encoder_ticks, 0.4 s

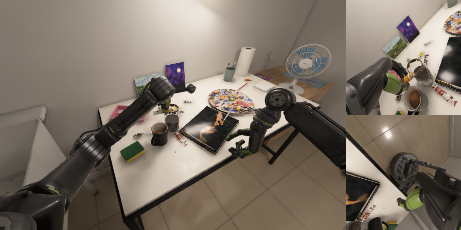R joints 71 32 -64 83 97 -101 172, 494 -94 147, 10 74 -66, -60 -49 -64, 24, tips 15 27 124, 24 67 125, 6 66 125, -10 40 66, -22 39 60. L joints 54 26 -39 100 15 -104 59, 586 203 179, 12 2 -99, -88 -46 -11, 17, tips 15 -30 125, 24 -61 126, 6 -63 126, -10 -43 56, -22 -42 51. Torso joints 362. Camera 105 24 589, 73 21 -65, 28 -96 0
2861,2409,1319,2989,3147,899,4003,24,15,27,124,24,67,125,6,66,125,-10,40,66,-22,39,60,2662,2339,1601,3182,2215,868,2722,17,15,-30,125,24,-61,126,6,-63,126,-10,-43,56,-22,-42,51,362

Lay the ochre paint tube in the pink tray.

2861,2409,1319,2989,3147,899,4002,24,16,28,124,24,67,125,6,66,125,-10,40,66,-21,39,59,2680,2347,1602,3042,2109,906,2794,2,16,-40,122,23,-56,124,6,-58,123,-11,-42,57,-22,-42,51,362
